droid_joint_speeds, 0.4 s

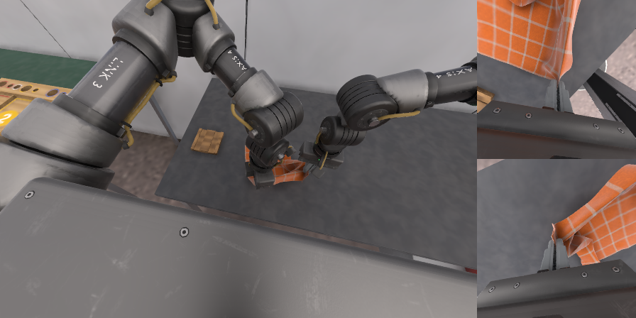R joints 105 23 -117 128 -65 -2 16, 408 -172 902, 1 0 -100, 8 100 0, 2. L joints 106 -8 -112 123 -62 1 149, 330 -6 903, 0 0 -100, -93 -36 0, 2. Torso joints 724. Base. Head 12 60. Camera 116 14 1403, 49 10 -87, 21 -98 0

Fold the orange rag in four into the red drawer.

[-0.23, 0.01, -0.17, 0.13, 0.07, -0.38, 0.06, 0.99, -0.26, -0.23, -0.14, -0.05, -0.01, -0.26, 0.09, 0.99, -0.005, 0.000, 0.000, 0.000, 0.00, 0.00]
